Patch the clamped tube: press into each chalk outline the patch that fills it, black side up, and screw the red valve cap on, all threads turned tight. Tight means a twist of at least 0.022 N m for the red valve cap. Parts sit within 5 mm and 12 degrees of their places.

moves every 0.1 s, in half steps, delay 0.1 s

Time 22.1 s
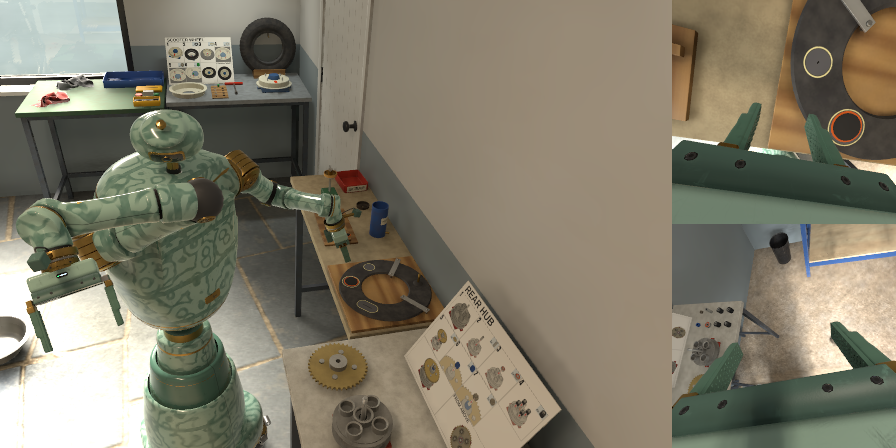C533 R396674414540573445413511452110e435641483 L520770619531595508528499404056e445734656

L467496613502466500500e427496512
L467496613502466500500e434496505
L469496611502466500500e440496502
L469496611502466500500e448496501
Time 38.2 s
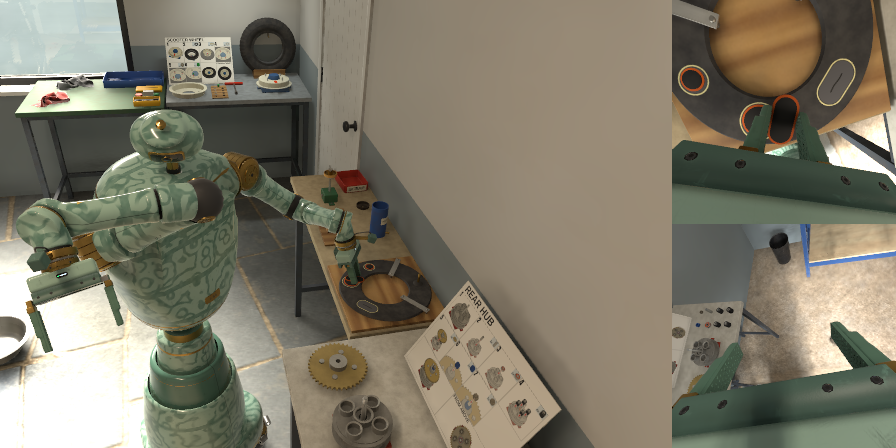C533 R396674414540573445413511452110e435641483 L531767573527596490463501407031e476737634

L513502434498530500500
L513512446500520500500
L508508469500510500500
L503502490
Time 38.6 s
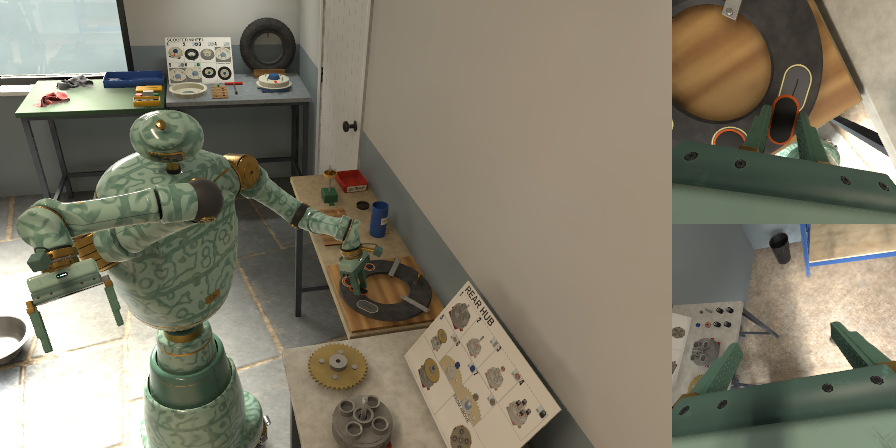C533 R396674414540573445413511452110e435641483 L533769562524596486448500414031e480739625

L498500500
hold
hold
hold
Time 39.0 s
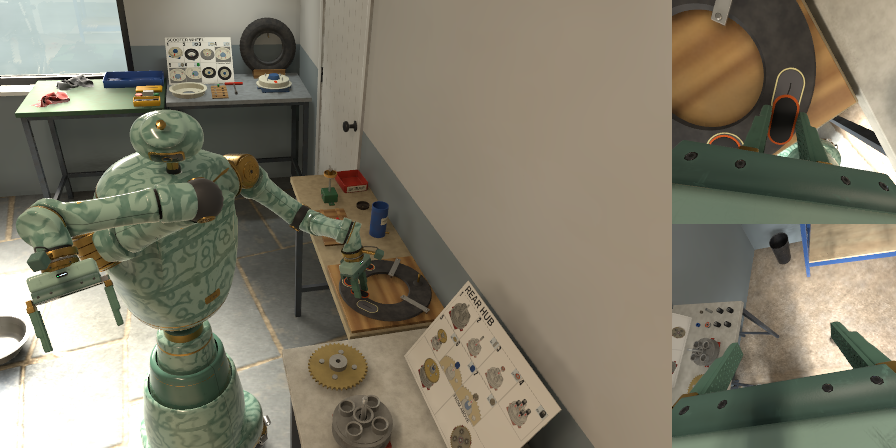C533 R396674414540573445413511452110e435641483 L533769561525596485448500415031e480740625

L513510490500502500500
L528520482500504500500
L529528478500504500500
L526530480500504498500
L516528488
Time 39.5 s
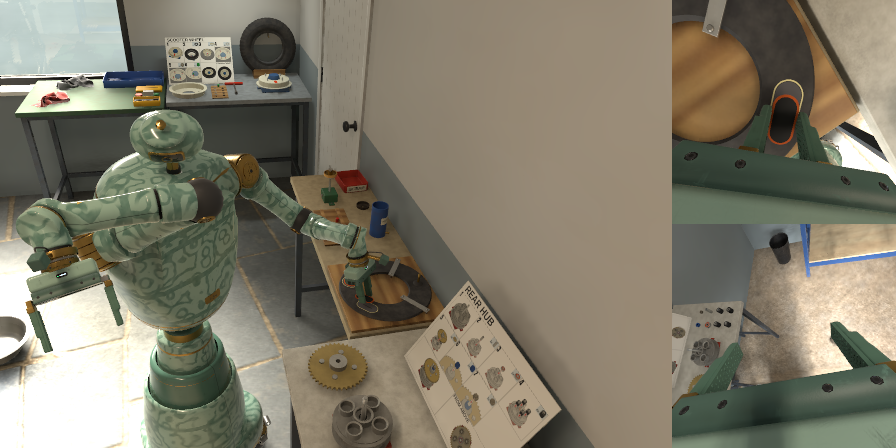C533 R396674414540573445413511452110e435641483 L538774557524596485445500416031e481741620

L507522495
L502512500
L500504500498500500510
hold
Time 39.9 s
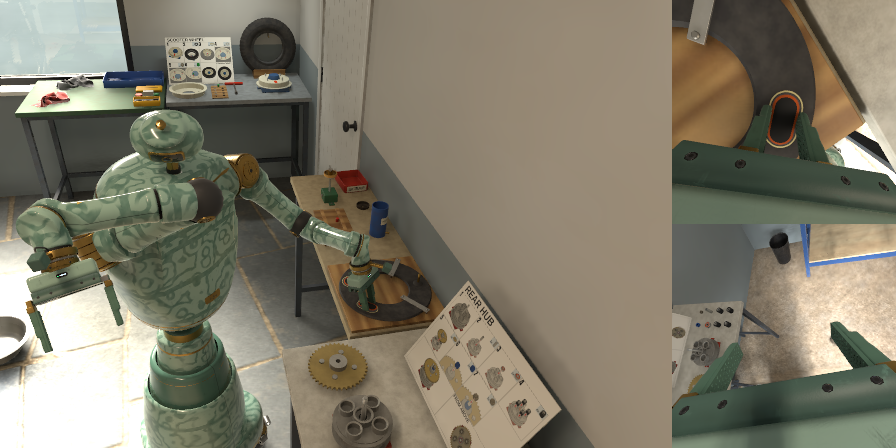C533 R396674414540573445413511452110e435641483 L540777557524596484445500416041e481742619

hold
hold
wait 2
L500488500e501502494
L500476500
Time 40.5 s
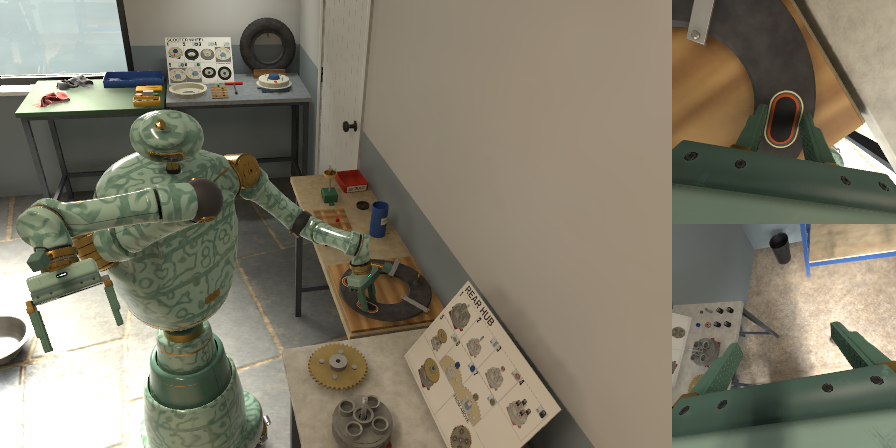C533 R396674414540573445413511452110e435641483 L539777557524596484445500416041e480742619

L502478498
L504488497500500500460
L502500498
L502504498
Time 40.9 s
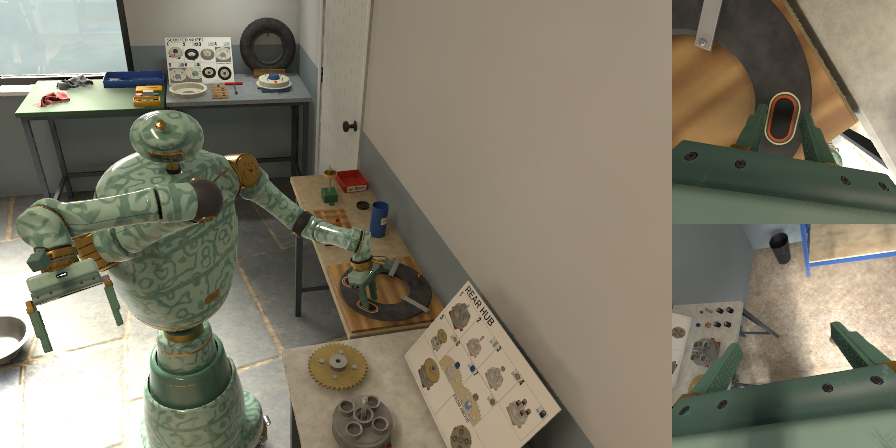C533 R396674414540573445413511452110e435641483 L540774556524596484445499416012e482741618

L500510500
L500514500
L498516500
L498516500
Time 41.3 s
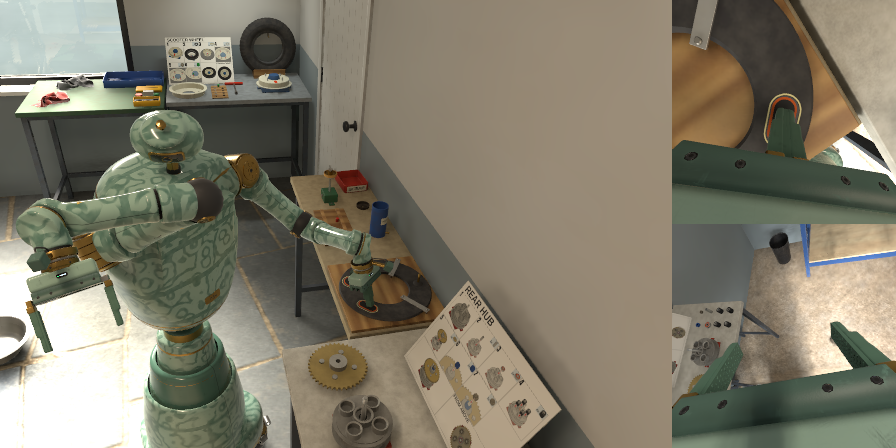C533 R396674414540573445413511452110e435641483 L540777556524596484445500416000e481742618

L500514500
L500520500
hold
hold
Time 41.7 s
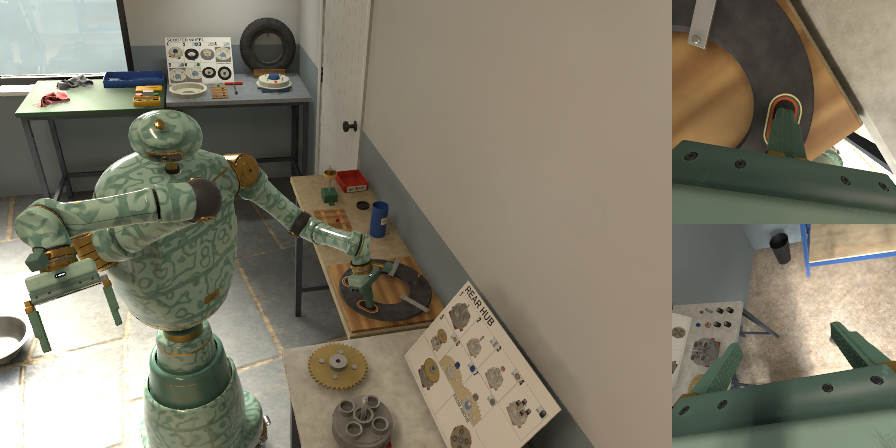C533 R395674414540573445413511452110e435641483 L540777556525595483445500416000e481742618

hold
L499490504
L497462508502496502500
L494452527502484500500e506488515
L488464548502470502536e496490527
L486484558501462504500e488492534
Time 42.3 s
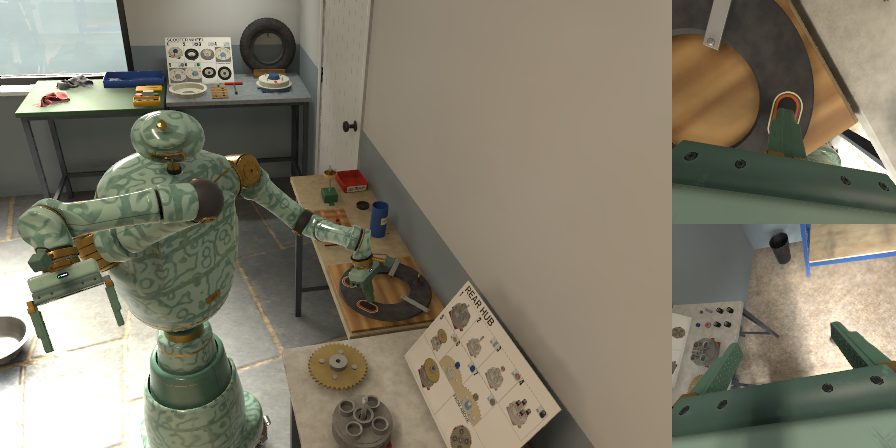C533 R396674414540573445413511452110e435641483 L539770560525596486452500412000e482740622

L490498560501460504500e487494536
L490504558501460504500e486496532
L489502556501460506500
L487502552503460506500
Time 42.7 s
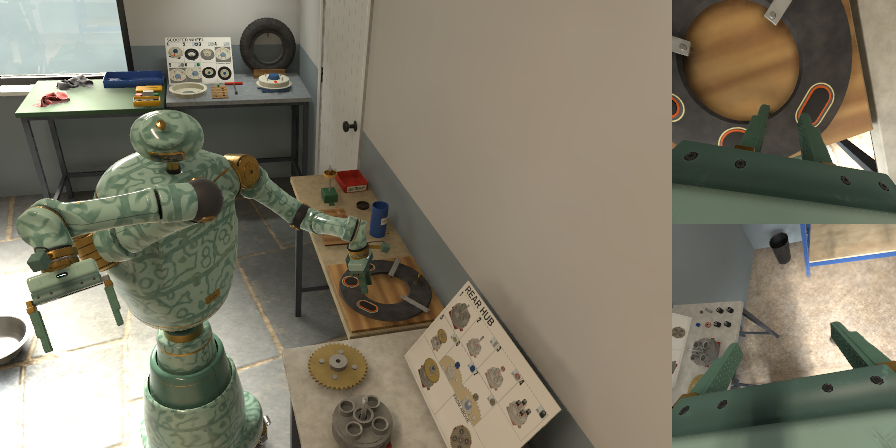C533 R396674414540573445413511452110e435641483 L537770572525597494479499402036e478739629

L488502548503462504500
L490502548501462504500
L490502546499460504500e489492524
L488502546501460504500e489492522
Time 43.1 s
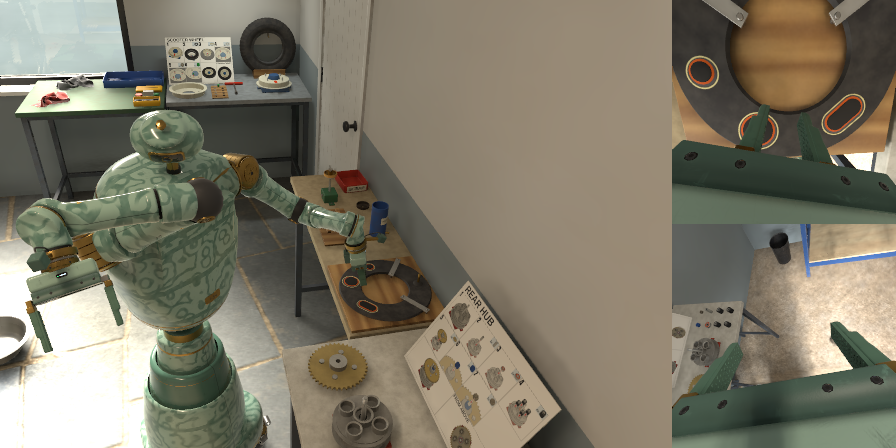C533 R396674414540573445413511452110e435641483 L535770583523597501508499400036e476736635

L488500546501460504500e491490523
L490500544499462504500e493486525
L490500544499462504500e493484525
L490500542499462504500e493484523
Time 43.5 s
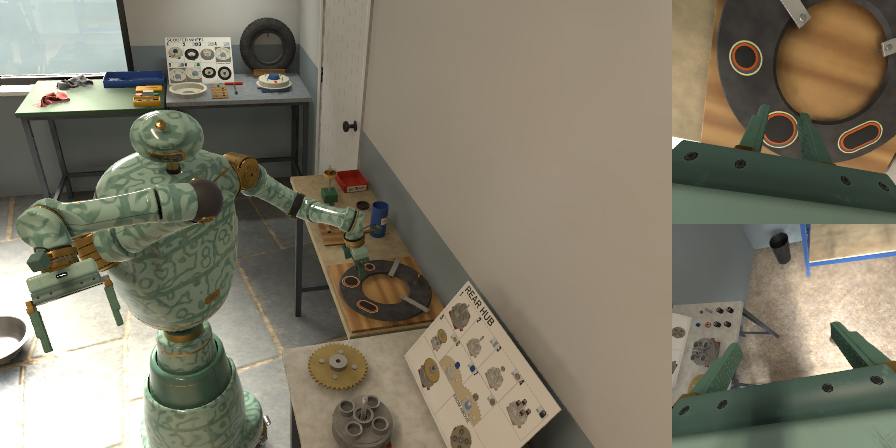C533 R396674414540573445413511452110e435641483 L533771592519598507536499407036e474734641

L489498540499460504500e493484523
L489500540499460504500
L489500540499462504500
L489498540497462505500
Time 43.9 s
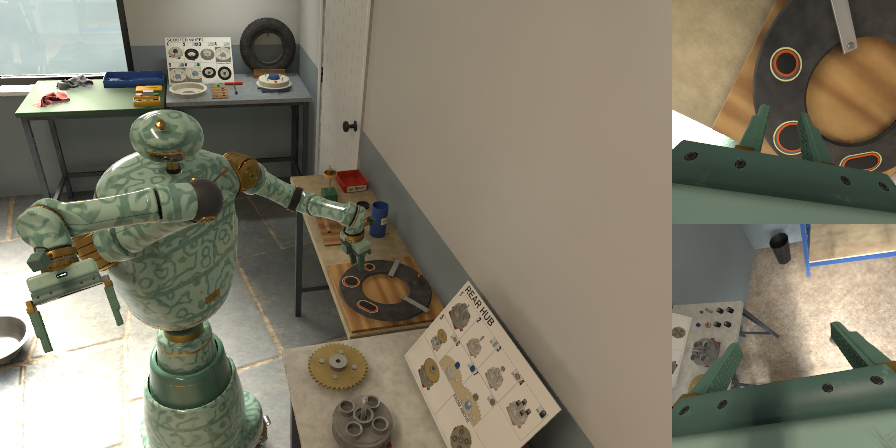C533 R396674414540573445413511452110e435641483 L531771601514599510562500421036e473730646

L489498540497462505500
L491498538496460503500e489486520
L491500538498460502500e486490518
L489500536496462503500e487488520
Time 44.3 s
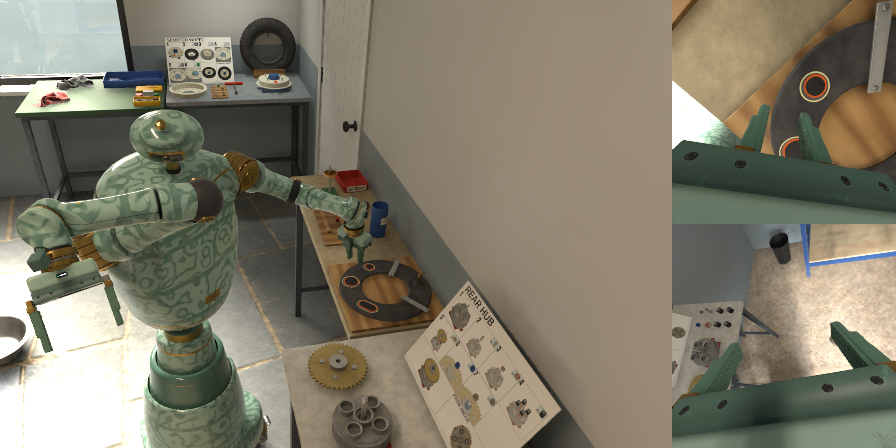C533 R396674414540573445413511452110e435641483 L529770609508599510582499443036e470727651

L491498538496462503500e487486520
L491498538496460503500e486486518
L491498536496460503500e484488518
L491498536496462501500e484490516
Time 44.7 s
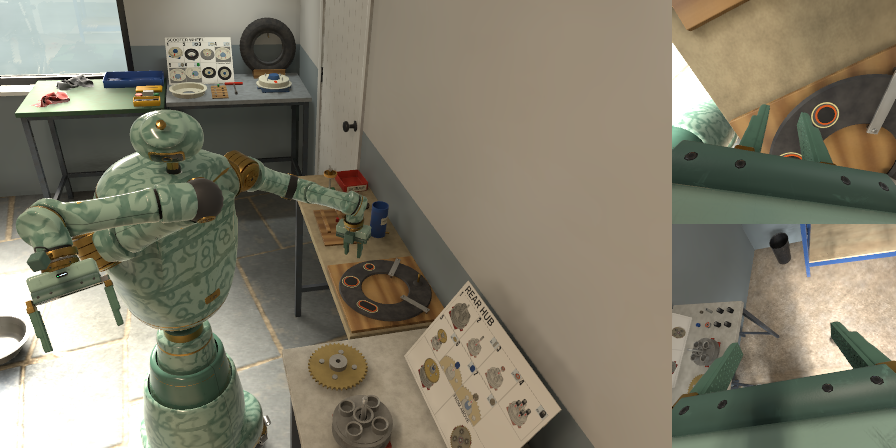C533 R396674414540573445413511452110e435641483 L527770617504599509595500469036e467724655

L491498536496462501500e482492515
L491498536496460501500e482494513
L491498536496460501500e482494513
L491498536496462501500e482496513
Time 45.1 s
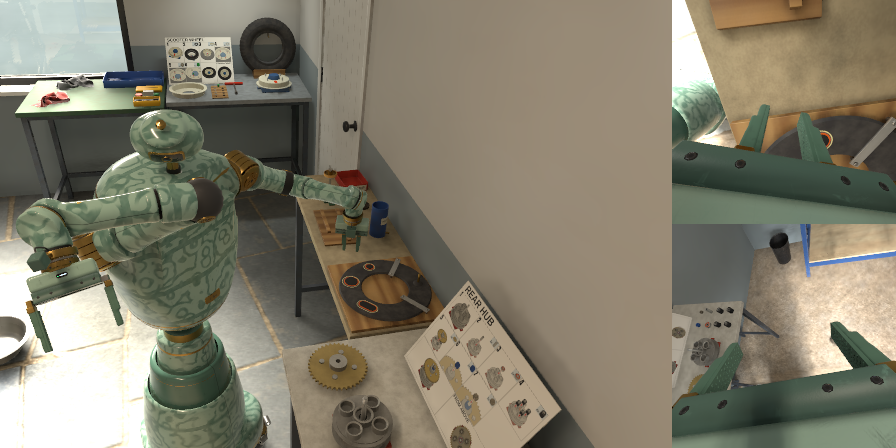C533 R396674414540573445413511452110e435641483 L525770625501600507600499497036e462723658

L491498536496462501500e479498511
L493498535498462500500e481498509
L493498537498460500500
L491500538496462499500
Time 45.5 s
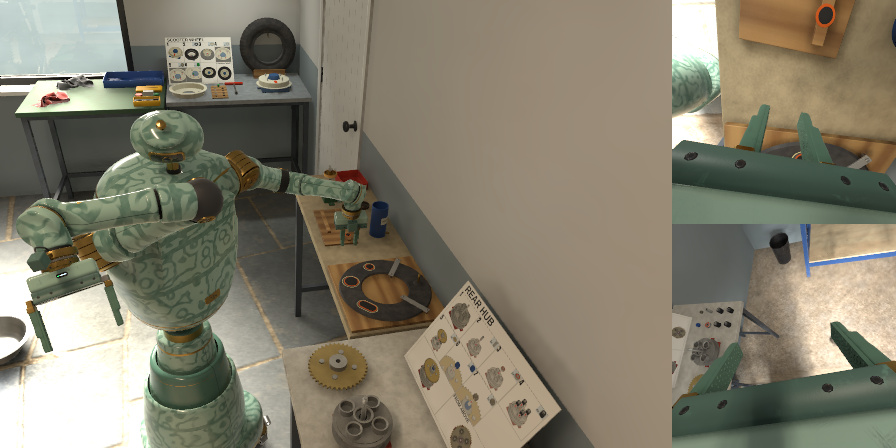C533 R396674414540573445413511452110e435641483 L523770632499600504597500526036e458723660

L491498538496462499500
L493498535498460498500
L493498535498460498500
L493498537498462498500e478506503
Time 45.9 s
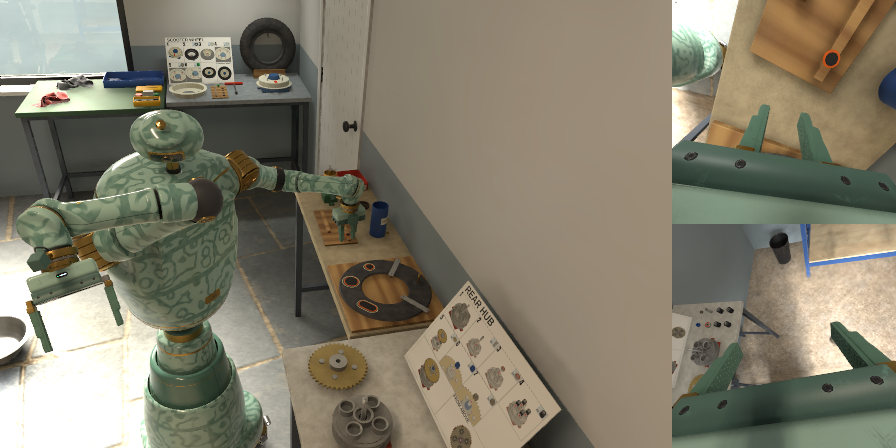C533 R396674414540573445413511452110e435641483 L522769640499600501585500553036e453723662

L493498539496462499500
L491500540497462496500
L491498540497460496500
L491498540497460496500
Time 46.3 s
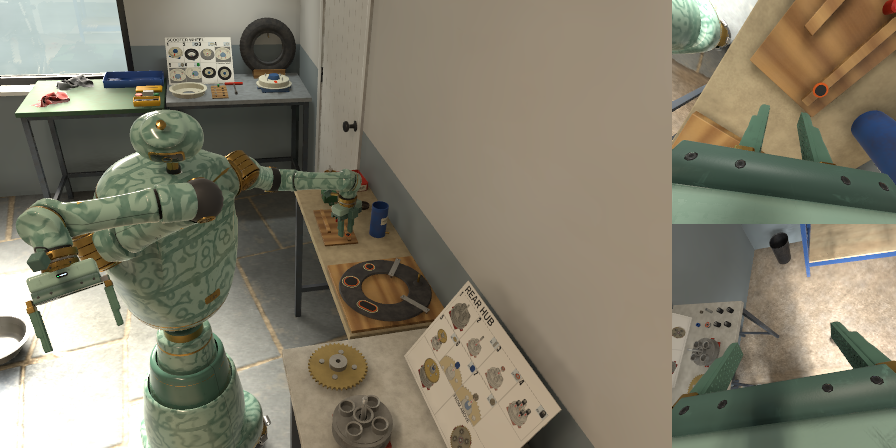C533 R396674414540573445413511452110e435641483 L520769649502600499567500574036e448724662

L493498541497460496500
L493498541499462496500
L492498543500462498500e484506498
L492498545497462496500
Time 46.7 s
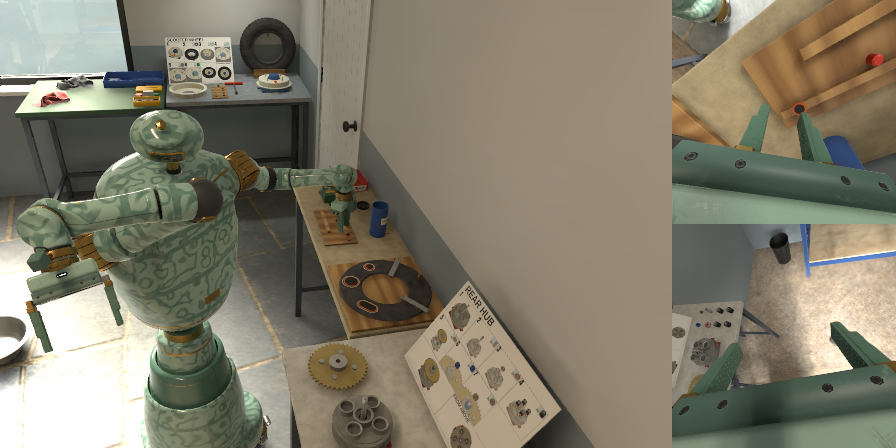C533 R396674414540573445413511452110e435641483 L518769658505600498542500591036e444724663

L492498545497460496500
L490498548499460496500
L491496550501460496500
L491496552499462496500
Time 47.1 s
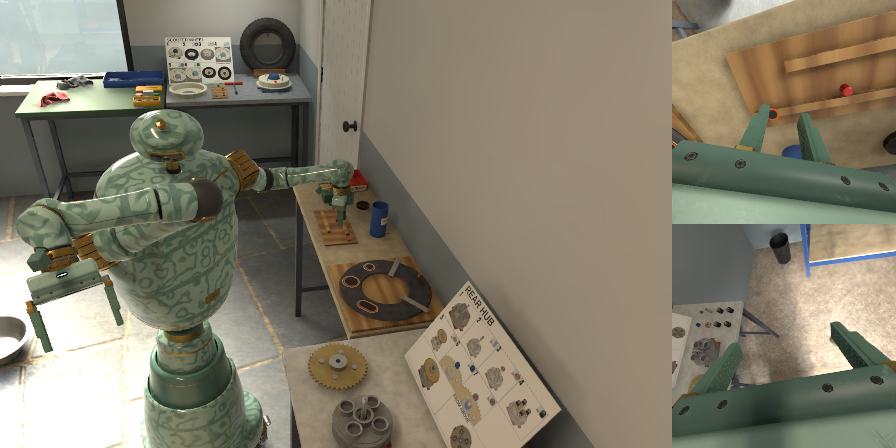C533 R396674414540573445413511452110e435641483 L516769669508600499511500599036e441725663

L491496554499462496500
L491496556501462496500
L489498556501462496500e494506497
L489506554501470496500
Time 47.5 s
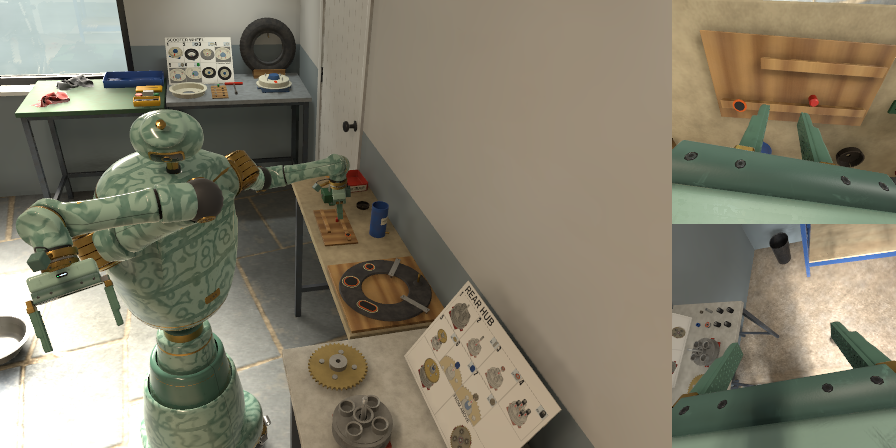C533 R396674414540573445413511452110e435641483 L515768679511599501486500599036e439725663

L490516548502480498500
L494512529
L497504510
L500500502500500500500
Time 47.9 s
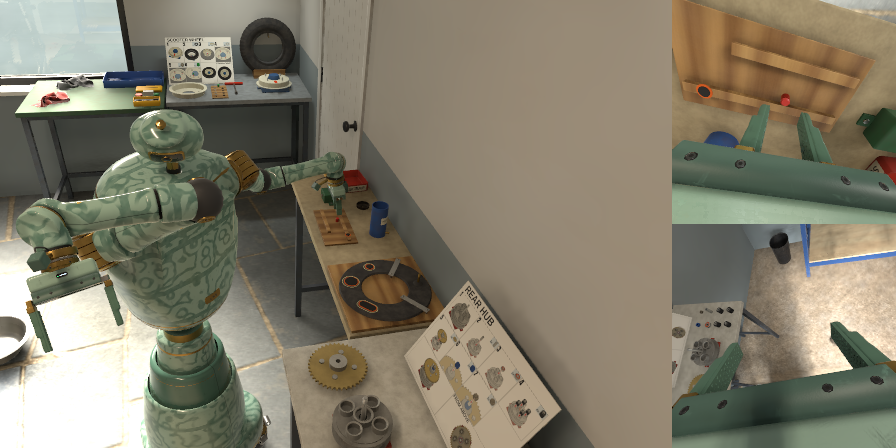C533 R396674414540573445413511452110e435641483 L513770687511599503474500596036e439726662

hold
hold
hold
L498498498
L498506498500500500490
